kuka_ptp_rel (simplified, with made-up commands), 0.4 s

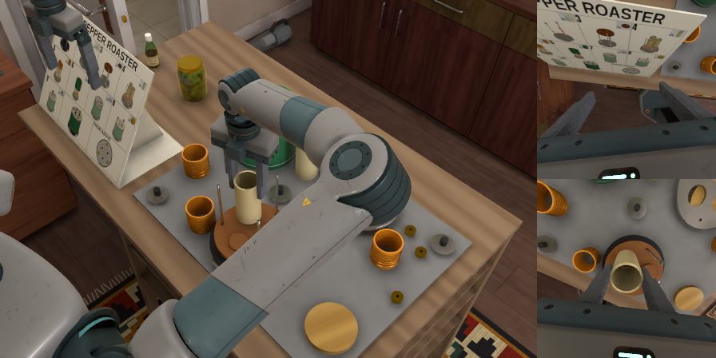R joints 124 27 -115 108 -64 75 65, 551 -110 181, 0 0 -100, 9 -100 0, 56. L joints -28 136 37 101 128 -83 34, 543 360 298, 0 0 -100, 0 -100 0, 128. Torso joints 652. Base. Camera -57 -558 1056, 56 36 -75, 54 -84 -1

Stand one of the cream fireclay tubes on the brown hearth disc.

R: PTP_REL {A1 -0.50, A2 0.01, A3 -0.27, A4 0.46, A5 -0.67, A6 -0.60, A7 0.45}
R: GRIP(50.4)
